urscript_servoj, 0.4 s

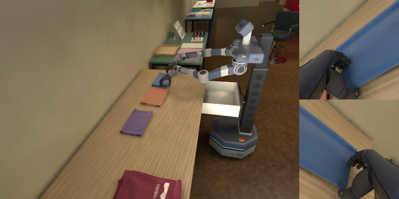R joints 15 81 -79 46 51 -55 38, 749 -122 864, 11 0 -99, 99 0 11, 70, tips 15 5 124, 21 89 125, 4 89 126, -13 89 122, -28 91 109. L joints 14 79 -81 42 52 -51 37, 755 129 839, 10 0 -99, -99 0 -10, 69, tips 15 -5 124, 21 -89 125, 4 -89 125, -12 -90 122, -27 -90 109. Torso joints 479. Base. Camera 298 1855 1801, 30 -79 -54, -95 -30 -9
servoj([0.2582, 1.4053, -1.3711, 0.8014, 0.8850, -0.9565, 0.6550]) # right
rq_move(70) # right
set_thumb([0.015, 0.005, 0.124]) # right
set_index([0.021, 0.089, 0.125]) # right
set_middle([0.004, 0.089, 0.126]) # right
set_ring([-0.013, 0.089, 0.122]) # right
set_little([-0.028, 0.091, 0.109]) # right
servoj([0.2421, 1.3825, -1.4114, 0.7335, 0.9062, -0.8908, 0.6401]) # left
rq_move(71) # left
set_thumb([0.015, -0.005, 0.124]) # left
set_index([0.021, -0.089, 0.125]) # left
set_middle([0.004, -0.089, 0.125]) # left
set_ring([-0.012, -0.090, 0.122]) # left
set_little([-0.027, -0.090, 0.109]) # left
set_torso([0.479])
set_base([0.000, 0.000, 0.0000])

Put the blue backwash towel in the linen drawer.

servoj([0.2246, 1.3798, -1.3656, 0.7279, 0.8875, -0.9206, 0.6224]) # right
rq_move(72) # right
set_middle([0.004, 0.089, 0.125]) # right
set_little([-0.027, 0.091, 0.108]) # right
servoj([0.2394, 1.3799, -1.4098, 0.7259, 0.9149, -0.8938, 0.6302]) # left
set_index([0.021, -0.090, 0.125]) # left
set_little([-0.027, -0.091, 0.109]) # left
